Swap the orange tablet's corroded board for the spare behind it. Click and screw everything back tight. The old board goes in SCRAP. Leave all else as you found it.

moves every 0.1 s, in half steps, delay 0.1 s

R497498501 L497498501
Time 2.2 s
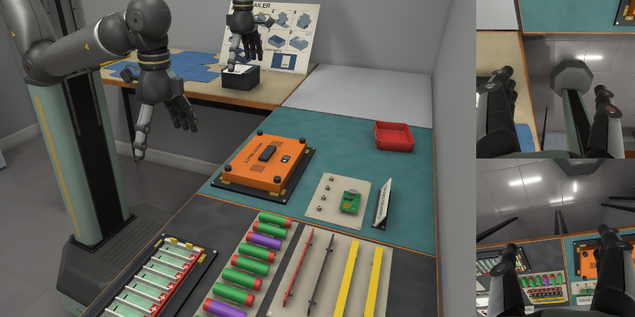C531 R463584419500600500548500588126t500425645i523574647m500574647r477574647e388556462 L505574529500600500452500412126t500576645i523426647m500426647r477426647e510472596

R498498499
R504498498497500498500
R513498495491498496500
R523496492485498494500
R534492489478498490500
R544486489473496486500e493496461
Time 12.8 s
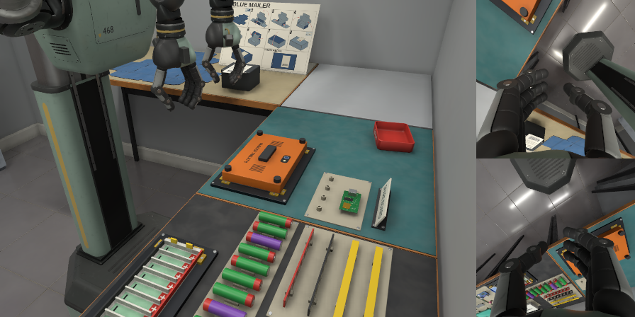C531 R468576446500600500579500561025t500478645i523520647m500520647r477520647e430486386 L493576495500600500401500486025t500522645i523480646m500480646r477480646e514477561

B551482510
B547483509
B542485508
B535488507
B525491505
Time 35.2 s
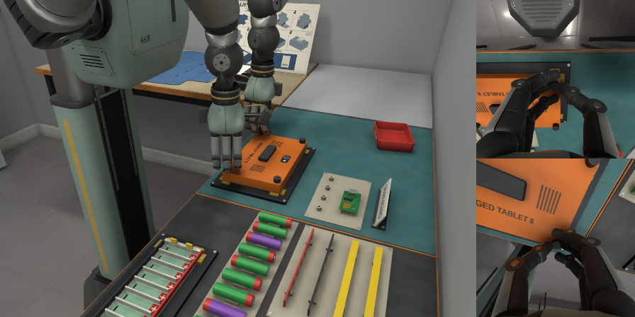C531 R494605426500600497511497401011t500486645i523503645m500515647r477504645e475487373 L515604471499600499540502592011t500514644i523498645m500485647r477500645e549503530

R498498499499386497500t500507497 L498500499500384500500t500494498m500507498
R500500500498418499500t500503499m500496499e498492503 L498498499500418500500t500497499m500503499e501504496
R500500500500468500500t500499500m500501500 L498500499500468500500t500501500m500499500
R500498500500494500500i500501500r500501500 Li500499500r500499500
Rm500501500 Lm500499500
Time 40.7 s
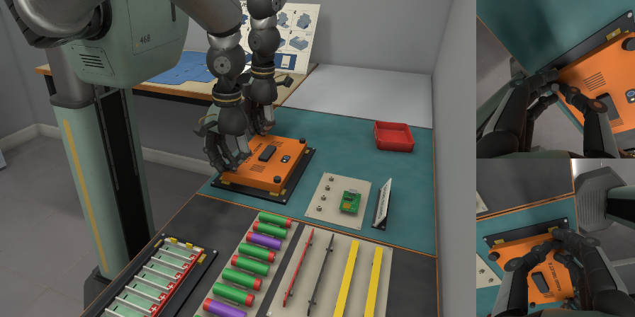C531 R494605425498600501411498546011t500485645i523503645m500514647r477502645e472495366 L515604470498600503554503416011t500515644i523496644m500486647r477499645e547497525

R496500502500392500500 L499500502501390498500
R496500502498392499500e507486515 L498500503501392498500e504512512
R496498502498390499500 L499498502499390497500
R496498502498390499500 L499498502499390497500
R497500501498390499500e505486513 L497500501500392500500e505514511
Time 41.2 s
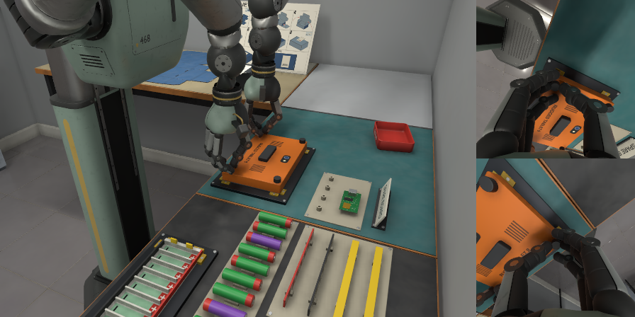C531 R494605426498600499415498448011t500485645i523503645m500514647r477502645e474491369 L515604471498600500600502504011t500514644i523497644m500486647r477500645e548500528

R497500501498390499500 L497500501500392500500
R497500501500390500500 L497498501501390498500
R497500501500390500500e500488507 L499498502501390498500e502510504
R497500501498392499500 L497500501500390500500
R497500501498392499500 L497500501498390499500e501506503
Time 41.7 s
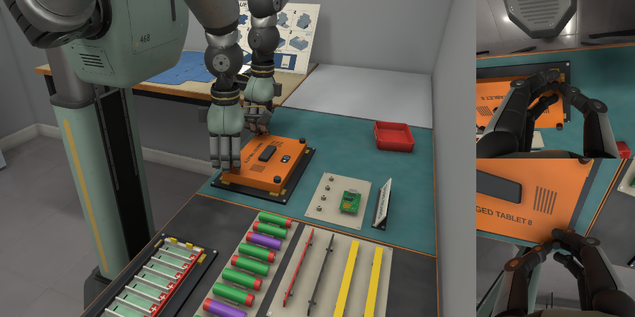C531 R494605426500600497503497400011t500486644i523503645m500515647r477502645e474487372 L515604471499600499547502588011t500514644i523497644m500485647r477500645e549503530

R499500502500392500500 L497498501501392498500
R498498499500392500500i500499500m500489497e494490501 L498498499501392498500
R498500499500416500500t500504499m500494498 L498500499500418500500t500497499m500505499
R499500502500462500500t500499500i500501500m500499500 L499500502500462500500t500499500m500501500
Rm500501500r500501500 Lt500501500i500499500m500499500r500499500
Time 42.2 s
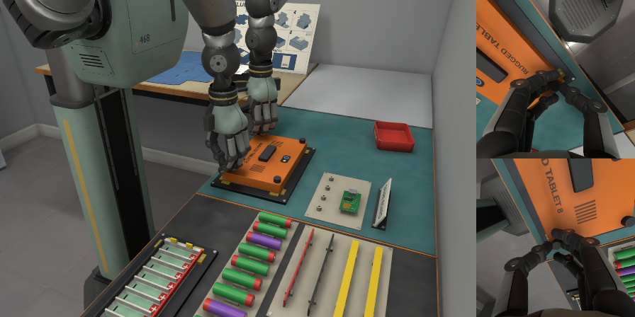C531 R494605426502600498579498439012t500486644i523502645m500515648r477502645e474484374 L515604471501600498462502592012t500514644i523497644m500485647r477500645e549505530

Rt500499500i500502500
Rt500499500i500502500m500501500r500502500 Lt500501500i500498500m500499500r500498500
Rt500499500i500502500r500502500 Lt500501500i500498500m500499500r500498500
Rt500495499i500506500m500505499r500506500 Lt500505500i500494501m500495500r500494501
Rt500491500i500513501m500508499r500514501 Lt500510500i500487501m500493499r500487501
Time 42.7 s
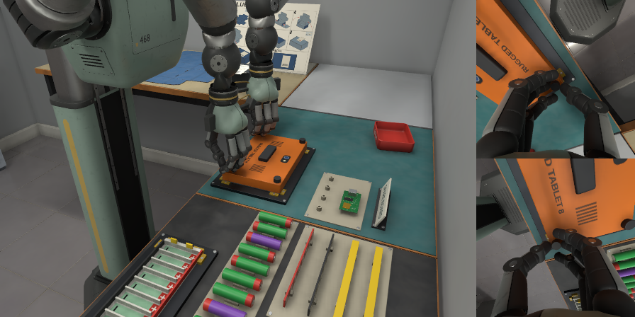C531 R494605426502600498579498439016t500484645i523505645m500517648r477504645e474484374 L515604471501600498460502592015t500516644i523495644m500483647r477498645e549505530

Rt500493500i500513501m500505499r500515501 Lt500508500i500487501m500495499r500484501
Rt500500501i500504502m500498500r500505502 Lt500500501i500496502m500502500r500493502
Rt500504500i500497501m500494499r500498501 Lt500496500i500502501m500504500r500502501
Ri500496500 Lt500496500m500505500r500504500
Rt500505500i500495500m500494500r500495500 Lt500495500i500505500m500505500r500504500
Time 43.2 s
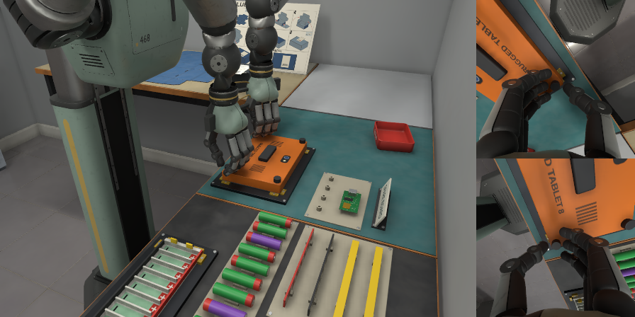C531 R494605426502600498579498439021t500480645i523514647m500518647r477514647e474484373 L515604471501600498461502592022t500521645i523486647m500481647r477487647e549505530

Rt500505500 Lt500495500i500504500m500505500
Rm500496500 Lm500505500
Rt500505500m500500499 Lt500495500m500505500r500501500
Rt500502499i500499499m500498499 Lt500500501m500501500
Rt500505498i500497499m500496499r500497499 Lt500497499i500501500m500502499r500503499
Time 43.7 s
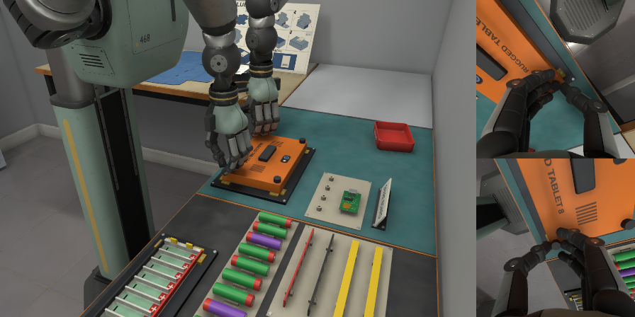C531 R494605426502600498579498439013t500485645i523510647m500516647r477510647e474484374 L515604471501600498461502592013t500516645i523490646m500486647r477490647e549505530

Rt500507497i500496498m500493498r500496498 Lt500493497i500503499m500504498r500504498
Rt500507497i500496499m500492498 Lt500491496i500504498m500506497r500505498
Rt500507497i500497499r500497499 L498498499
R500496500 L498496499i500503499m500508497r500503499
hold
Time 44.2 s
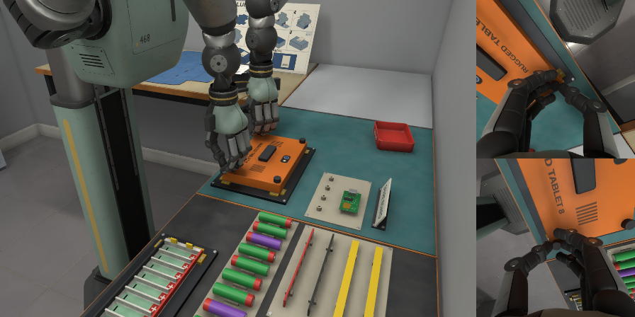C531 R494605426502600498579498439011t500486644i523506645m500516647r477506645e474484374 L515604471501600499461502592011t500514644i523494645m500485647r477495645e549505530

R498496499i500499500m500491497r500499500 L498496499
L498496499
hold
R499498502
R499496502 L499498502e497486498
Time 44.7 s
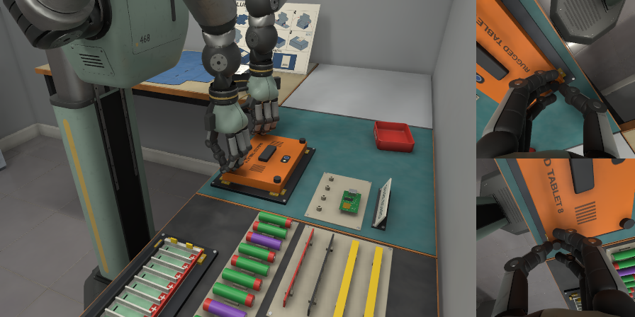C531 R494604425502600498579498439011t500487644i523505645m500515647r477505645e473484373 L515603471501600498461502592011t500513644i523495645m500485647r477496644e549505530

R503488495500520500500 L503488495498514499500e491464496
R513476485500550500500 L509474484498534499500e489460495
R524476473500578500500 L519476465500562500500e493476485
R535488463500600500500 L534488448502586501500e494488469
R543496459500612500500 L540496438502600501500e496492461
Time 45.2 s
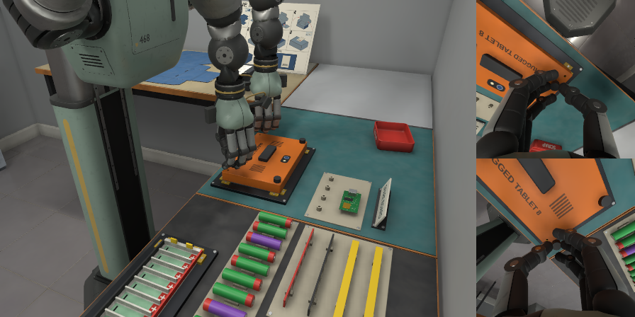C531 R498600421501600498545497411011t500487644i523505645m500515647r477505645e470482371 L518599465500600498494502600011t500513644i523495645m500485647r477496644e547498528

R544498457500616500500 L542500436499604502500e492490455
R542498456500614500500 L540500438497604501500e493498454
R541498458501614498500 L540498438498602499500e491498450
R540498460500614500500 L540498438498602499500
R541498458500614500500 L540498438500604500500
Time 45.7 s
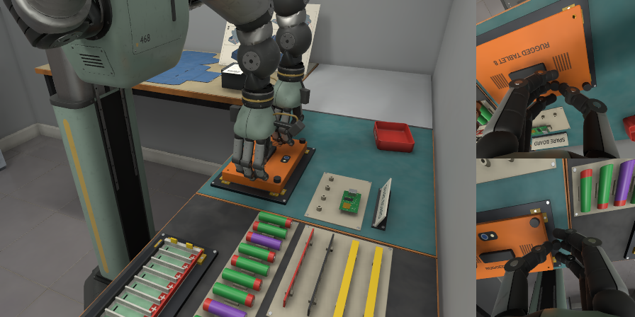C531 R510600409498600498441498419011t500487644i523505645m500515647r477505645e468487365 L530600448498600499579502561011t500513644i523495645m500485647r477496644e545496515

R541500458498614499500e502522489 L540498438500604500500
R540500457498614499500e502524489 L540500438498602499500
R541498458500614500500e502526489 L540500438497592501500
R541498458500612500500e504526491 L543500435500578500500
R550500449500582500500e510520500 L544508433498550499500
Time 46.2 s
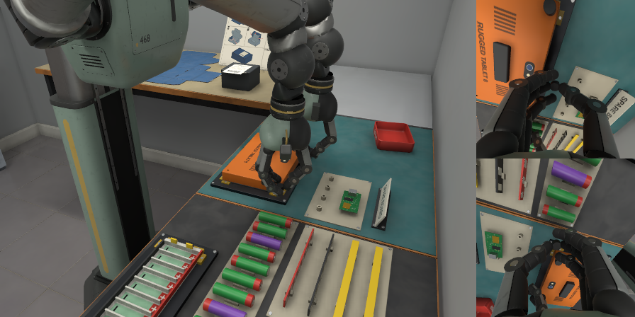C531 R522600397497600500401497514011t500487644i523505645m500515647r477505645e467494361 L542600430497600502596503474011t500513644i523495645m500485647r477496644e538493498

R562502438500540500500 L544522433498522499500
R554510450498512499500 L533532452
R533522469 L516534477e494546469
R515518486 L505524496e504536488
R504506498 L499510502
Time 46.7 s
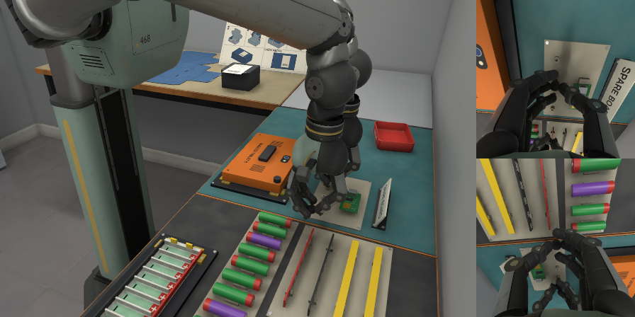C531 R534604384497600501409497542011t500487644i523505645m500515647r477505645e471499363 L550607416497600502591504458011t500513644i523495645m500485647r477496644e532501482

hold
L498498503t500494498m500509497
hold
hold
hold
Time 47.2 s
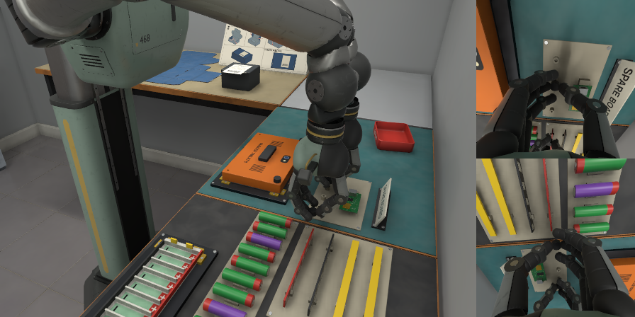C531 R535604384498600501409498542011t500487644i523505645m500515647r477505645e472500363 L550608416498600502591503458011t500513644i523495645m500485647r477496644e532503482

R499496504t500506498m500490496 L499498504
hold
hold
R498498503
L498500503
L493502503
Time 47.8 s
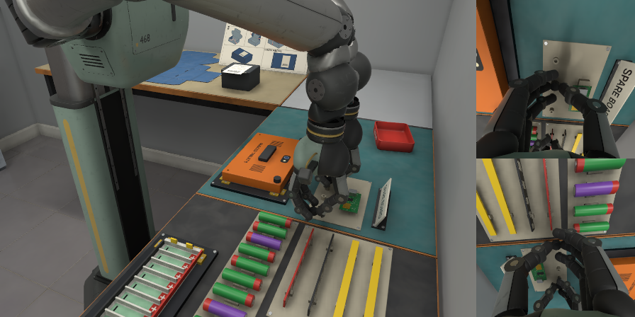C531 R535604384498600501409498542011t500486644i523505645m500515647r477505645e472500363 L550608416498600502591503459011t500513644i523495645m500485647r477496644e532503482

L493504503
L496504502
L499504502
L501504503
L499504504
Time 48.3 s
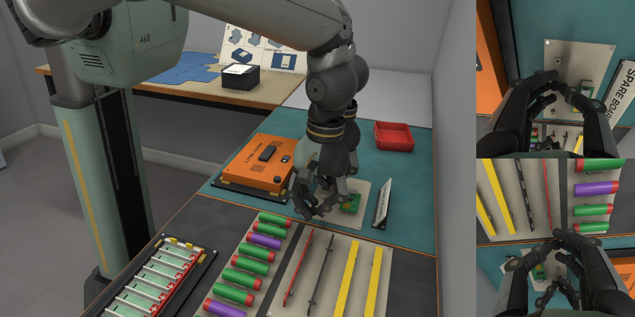C531 R535604384498600501409498542011t500486644i523505645m500515647r477505645e472500363 L550609416498600502591503459011t500513644i523495645m500485647r477496644e532504482

L499504504
hold
hold
Lt500495498
Lt500498499m500504499
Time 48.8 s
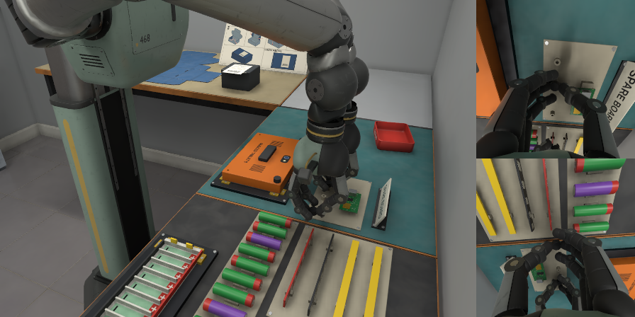C531 R535604384498600501409498542011t500486644i523505645m500515647r477505645e472500363 L550610416498600502591503459011t500513644i523495645m500485647r477496644e532505482

Lt500501500m500499500
Li500499500r500499500
Lt500501500m500499500
Lt500501500i500498500m500499500r500498500
Lt500502500i500497500m500498500r500497500
Lt500506500i500492501m500495500r500492501
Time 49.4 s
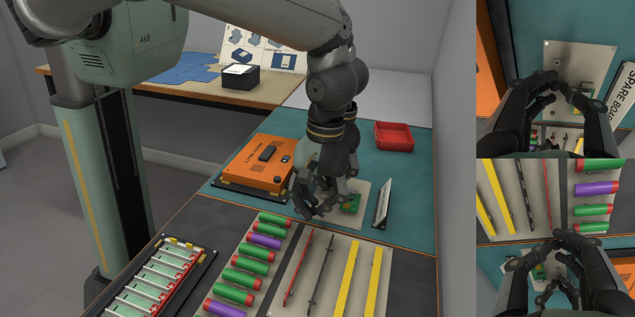C531 R535604384498600501409498542011t500486644i523505645m500515647r477505645e472500363 L550610417498600502591503459015t500515644i523494645m500483647r477495644e532505482

Lt500507500i500488501r500487501
Li500489502r500488502
Lm500500499
Lt500501501i500496501r500496501
hold
